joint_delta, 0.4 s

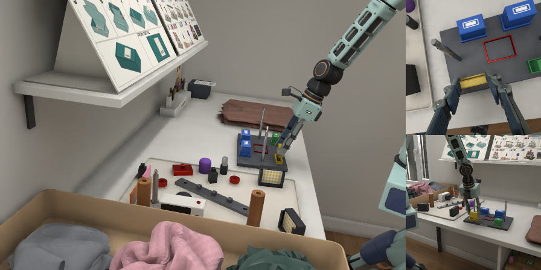R joints 44 23 29 134 17 12 -64, 436 -57 72, 30 17 -94, 49 -87 0, 50. Torso joints 337. Base. Camera 81 995 530, 50 -78 -38, -82 -57 9

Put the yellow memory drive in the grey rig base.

R508507506502504492497489 B500500500
